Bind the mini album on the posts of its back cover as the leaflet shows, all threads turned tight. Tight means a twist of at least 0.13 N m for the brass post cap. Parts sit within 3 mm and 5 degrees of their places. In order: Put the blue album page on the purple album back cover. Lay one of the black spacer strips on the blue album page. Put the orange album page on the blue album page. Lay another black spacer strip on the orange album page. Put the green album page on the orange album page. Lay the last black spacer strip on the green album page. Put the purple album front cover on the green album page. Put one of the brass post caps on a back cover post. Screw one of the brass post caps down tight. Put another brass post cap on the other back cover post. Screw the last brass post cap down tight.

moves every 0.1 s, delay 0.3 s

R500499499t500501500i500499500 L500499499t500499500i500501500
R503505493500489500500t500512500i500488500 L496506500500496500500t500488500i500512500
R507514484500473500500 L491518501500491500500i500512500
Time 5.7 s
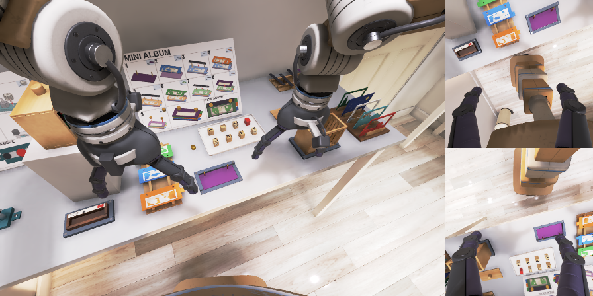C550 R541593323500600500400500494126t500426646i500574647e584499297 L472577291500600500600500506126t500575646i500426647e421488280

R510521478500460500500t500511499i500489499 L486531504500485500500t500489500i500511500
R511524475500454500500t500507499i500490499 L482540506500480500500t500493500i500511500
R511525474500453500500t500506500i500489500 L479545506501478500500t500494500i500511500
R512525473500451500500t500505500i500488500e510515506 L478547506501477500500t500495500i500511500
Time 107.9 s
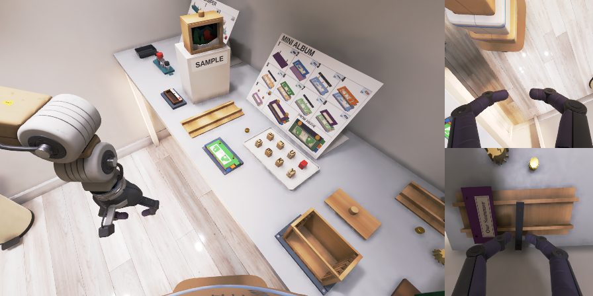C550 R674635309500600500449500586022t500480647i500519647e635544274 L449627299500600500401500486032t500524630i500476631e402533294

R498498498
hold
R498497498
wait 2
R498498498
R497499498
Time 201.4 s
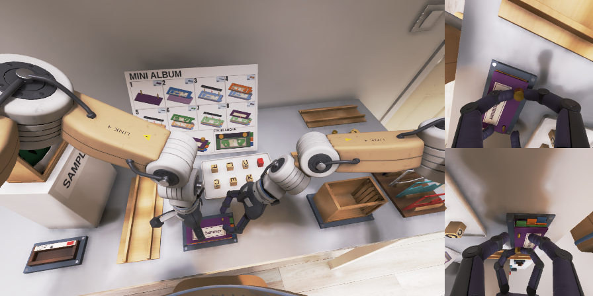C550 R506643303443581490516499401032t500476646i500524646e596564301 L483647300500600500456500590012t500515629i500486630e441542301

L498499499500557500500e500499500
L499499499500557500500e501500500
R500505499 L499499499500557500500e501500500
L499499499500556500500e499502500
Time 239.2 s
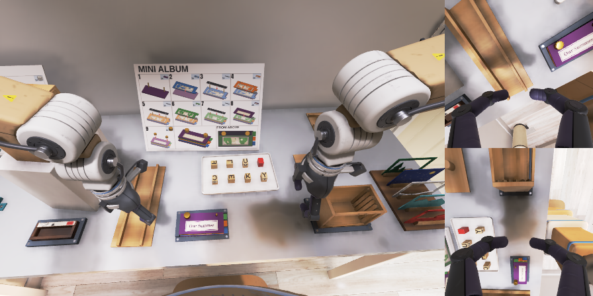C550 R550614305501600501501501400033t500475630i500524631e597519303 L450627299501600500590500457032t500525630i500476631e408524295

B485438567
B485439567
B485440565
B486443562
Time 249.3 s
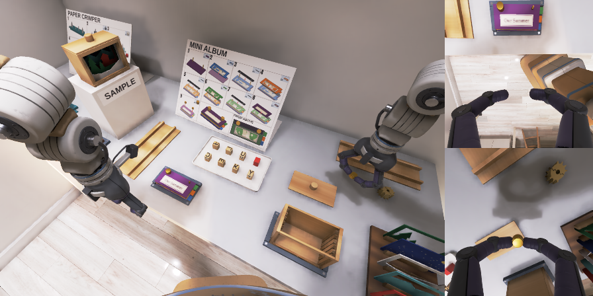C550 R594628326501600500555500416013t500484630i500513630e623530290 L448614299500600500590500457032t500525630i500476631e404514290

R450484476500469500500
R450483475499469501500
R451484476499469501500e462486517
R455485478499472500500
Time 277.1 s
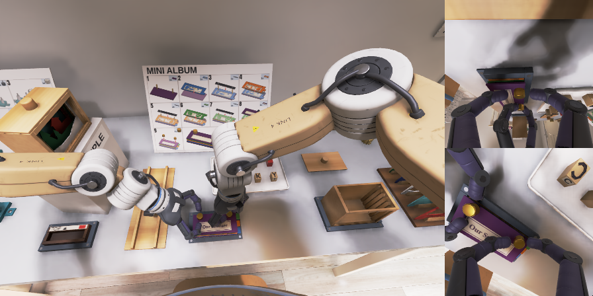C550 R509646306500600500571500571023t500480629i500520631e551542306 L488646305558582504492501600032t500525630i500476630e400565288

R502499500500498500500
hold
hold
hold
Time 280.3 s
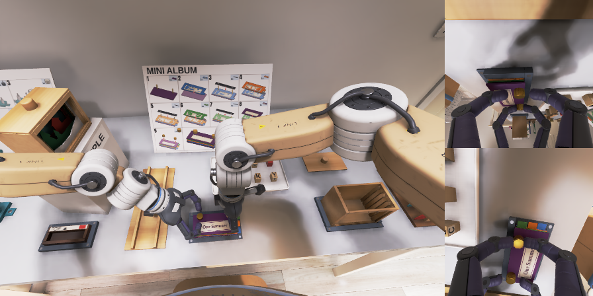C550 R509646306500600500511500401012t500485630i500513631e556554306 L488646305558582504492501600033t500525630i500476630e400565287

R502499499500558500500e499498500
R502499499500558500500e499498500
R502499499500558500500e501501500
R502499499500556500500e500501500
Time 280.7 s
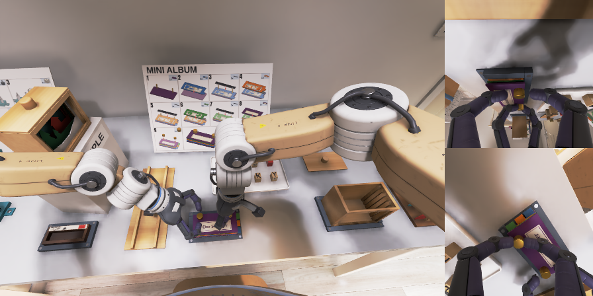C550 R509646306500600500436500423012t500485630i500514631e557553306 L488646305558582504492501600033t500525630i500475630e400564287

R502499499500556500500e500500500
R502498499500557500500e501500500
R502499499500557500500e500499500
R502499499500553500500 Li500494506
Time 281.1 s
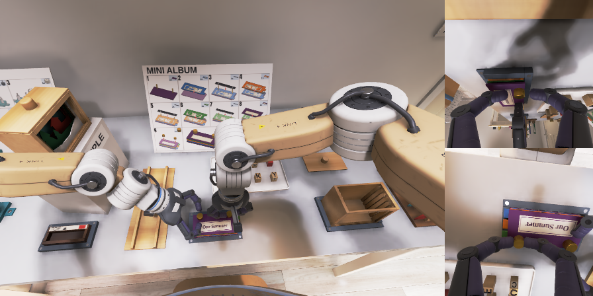C550 R509646306500600500400500496012t500485630i500514631e556553306 L488646305558582504492501600033t500525630i500475630e400564287

R502499499500534500500
hold
R501498498500502500500 Li500494506
hold
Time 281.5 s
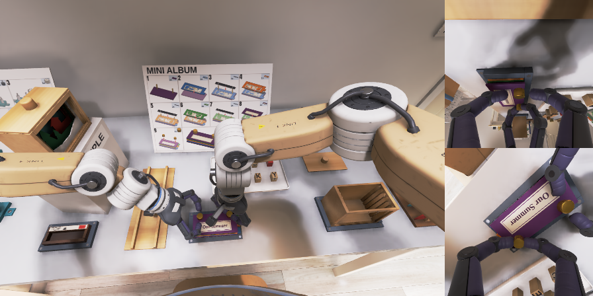C550 R509646307500600500427500569012t500485630i500514631e556554306 L488646305558582504492501600033t500525630i500475630e400565287

hold
Rt500504498i500491495
Rt500501499i500497498
Rt500499500i500501500
Rt500497500i500503500
R501499499t500495500i500504500
hold
Rt500498500i500503500
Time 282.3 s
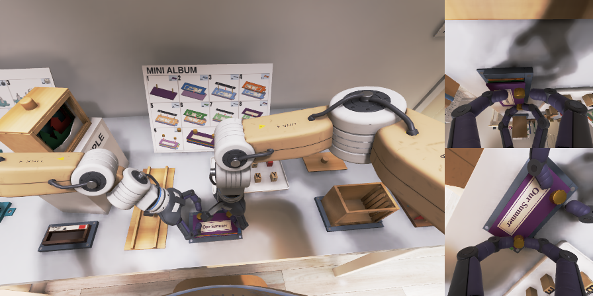C550 R509646306500600500436500577014t500484630i500515631e556555306 L488646305558582504492501600032t500525630i500476631e400564287

hold
hold
hold
R501499499500497501500
R501499499500478500500e498492501
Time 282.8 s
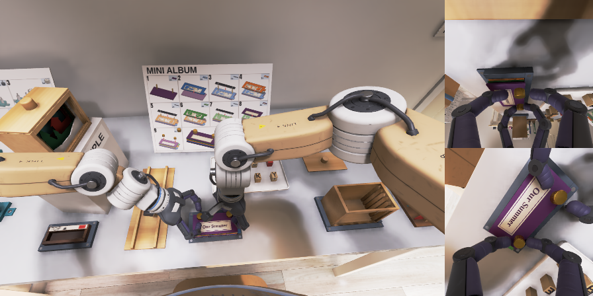C550 R509646306500600500436500577023t500480630i500519631e556555306 L488646305558582504492501600032t500525630i500476631e400564288

R501499499500457500500
R501498499500446500500
R501498499500444500500
R501499499500443500500e493485500
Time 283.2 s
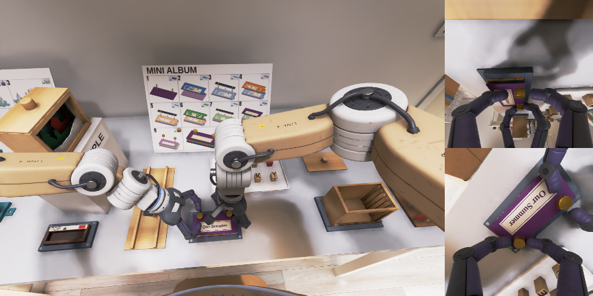C550 R509646306500600500421500561023t500480630i500520631e556554306 L488646305558582504492501600032t500525630i500476631e400564288

R501499499500442500500
R501499500500442500500 Li500493505
R502499499500443500500
R501499499500443500500
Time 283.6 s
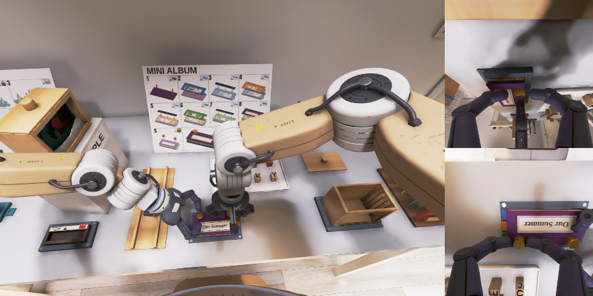C550 R509647306500600500401500486023t500480630i500520631e554549306 L488646305558582504492501600032t500525630i500476631e400565287

R501498499500442500500e496491499
R501499499500443500500e500499500 L500504498
R501499499500443500500e502501500 Li500494505
R501499499500443500500
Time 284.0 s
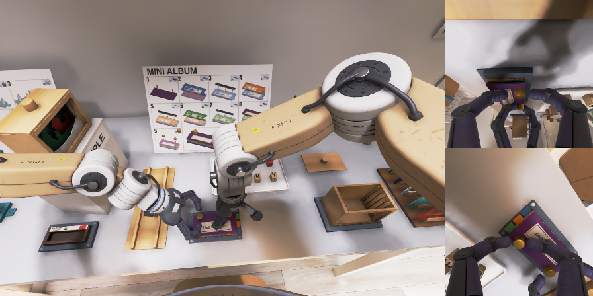C550 R509647306500600500444500417023t500480630i500520631e551544306 L488647305558582504492501600033t500525630i500476631e400565287

R501498499500443500500e499500500
R501499499500443500500e502502500 L500505498
R502499499500442500500e500500500
R501499499500443500500e499501500
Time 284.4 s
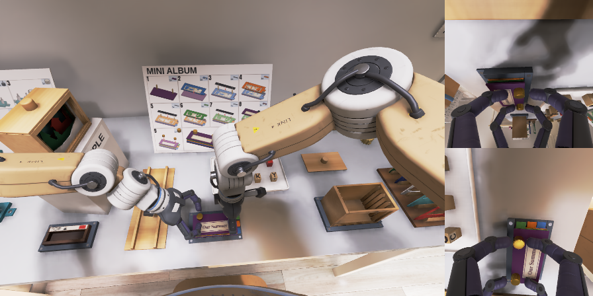C550 R509647306500600500521500402023t500480630i500520631e551542306 L488646305558582504492501600033t500525630i500476631e400565287

R500499499500443500500e502503500
R501499500500444501500e502503501
R501499499500444501500e501499500
R501499499500443500500e499501500
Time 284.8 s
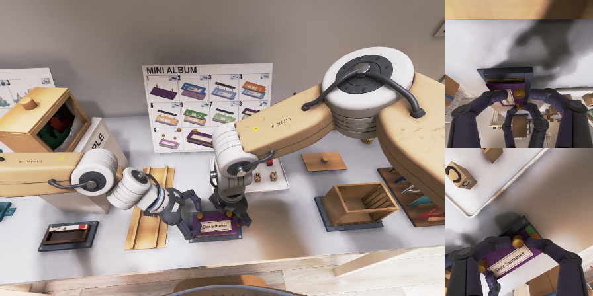C550 R509646306500600500586500450023t500480630i500520631e551542306 L488646305558582504492501600032t500525630i500476631e400564288

R501499499501442500500e499501500 Li500494504
R501499499500442500500e501502500
R501498500500443500500e499500500
R501499499500443500500
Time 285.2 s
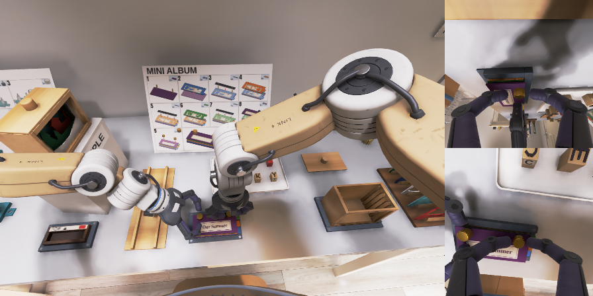C550 R509646306500600500596500528023t500480630i500520631e551542306 L488646305558582504492501600032t500525630i500476630e400564287

R501499499500446501500
R501499499500466501500
R501499499500487500500 Li500495505
L500505498
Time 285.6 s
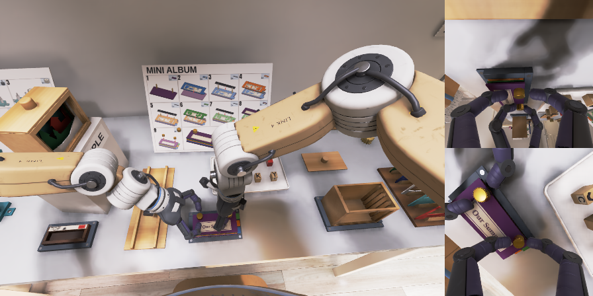C550 R509646306500600500545500589023t500480630i500520631e550541306 L488646305558582504492501600033t500525630i500475630e400564287

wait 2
R502499499
R502498498t500506500i500495500
hold
Ri500495500
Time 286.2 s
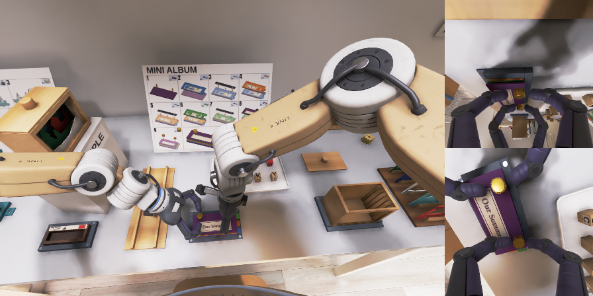C550 R509646307500600500526500597023t500480630i500520631e549539305 L488646305558582504492501600032t500525630i500476630e400564288

Rt500503500i500499500
Rt500500499i500496498 Li500495506
Rt500503497i500492495
R501499500500504500500t500505496i500488493
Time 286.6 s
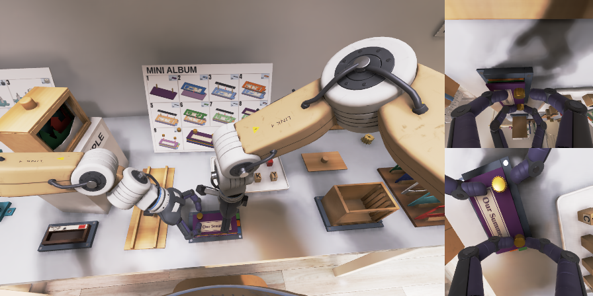C550 R509646306500600500526500596015t500485631i500516631e549539306 L488646305558582504492501600032t500525630i500476630e400564288

R501499499500522500500i500489494
R501499499500543500500t500506497i500489495
R501499499500555500500
R500498499500557500500 Li500494505
R501499499501557500500
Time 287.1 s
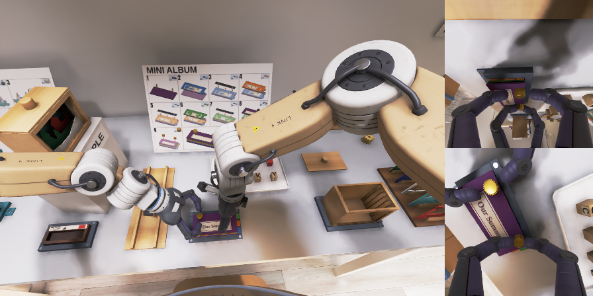C550 R509646306500600500546500589013t500485629i500514630e550540306 L488646305558582504492501600032t500525630i500476630e400564288

R501499499501557500500
R501499500500558500500
R501499500500557500500 L500504498
R502499500500557500500 L500505498
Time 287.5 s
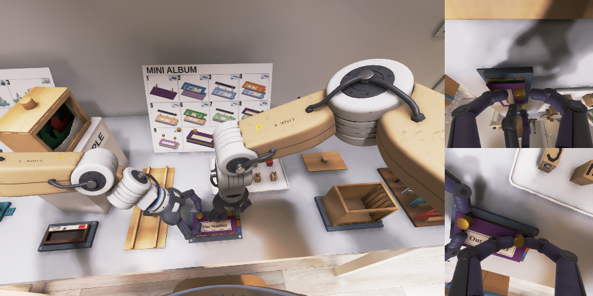C550 R509646306500600500596500528012t500485630i500514630e553546306 L488646305558582504492501600032t500525630i500476630e400564288

R502499500500557500500
R502499499500558500500e502506499
R502499499500558500500e499498500 Li500494505
R502499499500556500500
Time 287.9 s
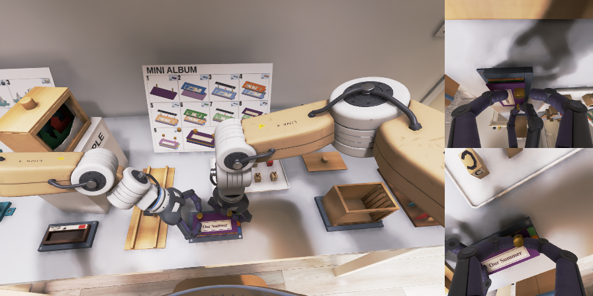C550 R509646306500600500586500449012t500485630i500514630e556552306 L488646305558582504492501600032t500525630i500476631e400564288

R503499499500556500500e500500500
R503499499500557500500e499498500
R503499499500557500500e499499500
R502499499500557500500e500500500
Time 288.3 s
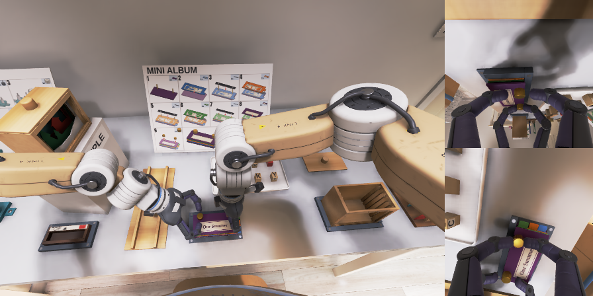C550 R509646306500600500522500402012t500485630i500514630e557554306 L488646305558582504492501600032t500525630i500476631e400565288

R502499498499557500500e501501500
R502499498499557500500e500499500
R502499498500558500500e501500500
R502499498500558500500e500500500
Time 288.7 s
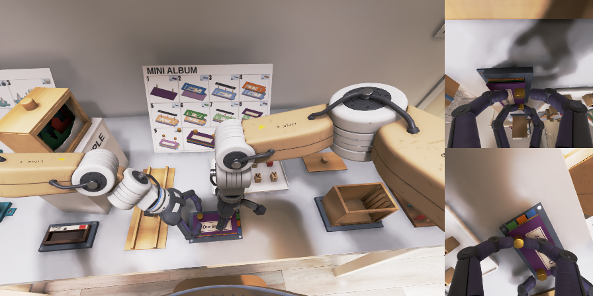C550 R509646307500600501444501417012t500485630i500514630e556554306 L488646305558582504492501600032t500525630i500476631e400565287

R502499498500557500500e501500500
R502499498500557500500e501500500 Li500493505
R502499498500557500500e500499500 L500504498
R502499498500556501500e501502500
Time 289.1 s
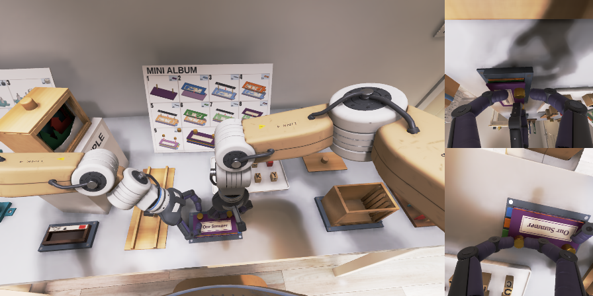C550 R509646306500600500401500486012t500485630i500514630e556554306 L488646304558582504492501600032t500525630i500476631e400565287

R502499498500553500500e501501500
R502499498500535500500 L500505498
R501499498500513500500
hold
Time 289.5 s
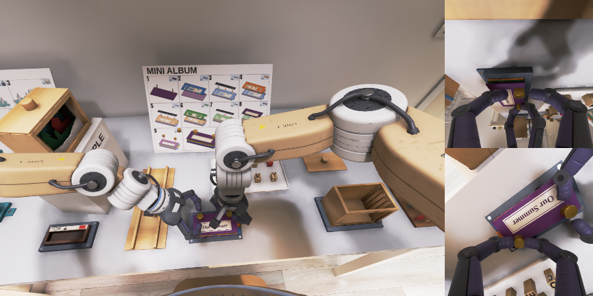C550 R509647306500600500421500562012t500486630i500514630e557554306 L488646304558582504492501600032t500525630i500476631e400565287

hold
Rt500505497i500492496
Rt500502499i500497499
Rt500499500i500501500
Rt500496500i500503500 Li500494504
Rt500495500i500504500
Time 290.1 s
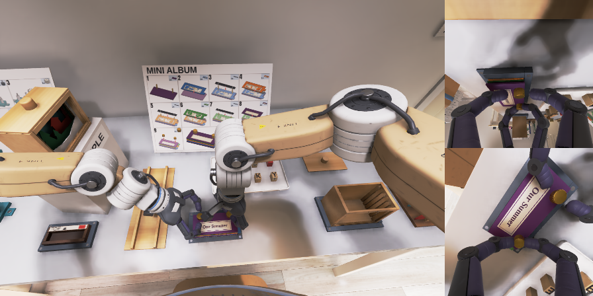C550 R509646306500600500436500577013t500486630i500515631e556554306 L488646305558582504492501600033t500525630i500475631e400564287

hold
hold
R501499499
R501499499500497500500
R501499499500478500500
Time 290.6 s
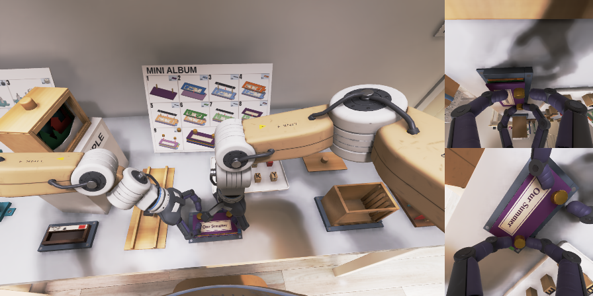C550 R509646306500600500436500577022t500481630i500519631e556554306 L488646305558582504492501600033t500525630i500475630e400564287

R501499499500457500500 Li500495505
R501498499500446500500e495486501
R501498499500443500500
R501499499500442500500
